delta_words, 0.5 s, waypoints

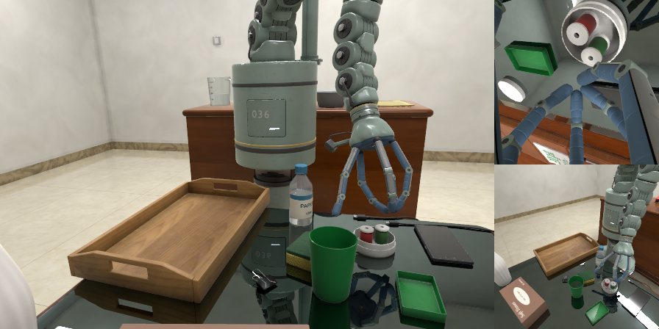R 287 272 610, 12 85 -51, 98 -2 20, 81, tips 0 -119 185, 10 -3 191, 6 9 192, -6 9 192, -10 -3 191. Camera 365, -1 27 96, 100 3 0

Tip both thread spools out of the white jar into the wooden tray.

R right 25 down 21 away 22 tipnear 7 ccw 6 close 1t500500500i500500500m500500499r500500499l500500500
